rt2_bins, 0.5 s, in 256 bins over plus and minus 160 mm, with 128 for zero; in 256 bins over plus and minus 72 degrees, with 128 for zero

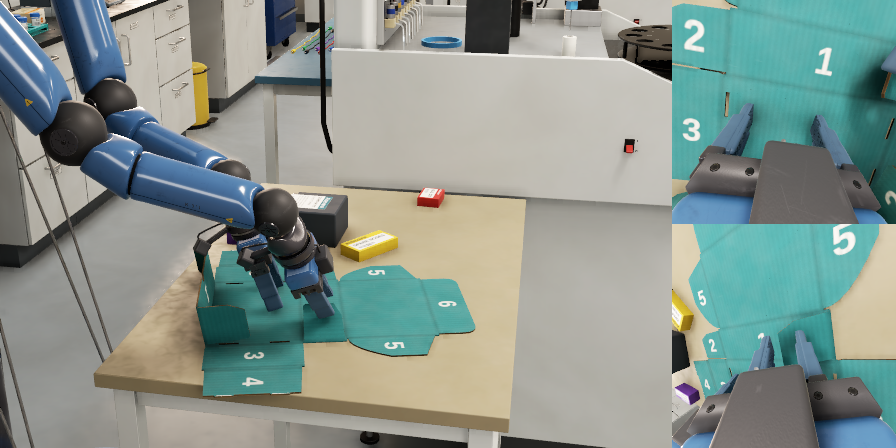R 624 -36 50, 24 44 -86, 24 -89 -39, 31. L 514 45 18, 30 8 -95, 25 -97 0, 79. Base. Camera 949 -1414 746, -20 91 -37, 98 21 -1

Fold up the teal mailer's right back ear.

0 127 134 113 125 127 128 169 128 128 128 128 128 128 38 128 128 128
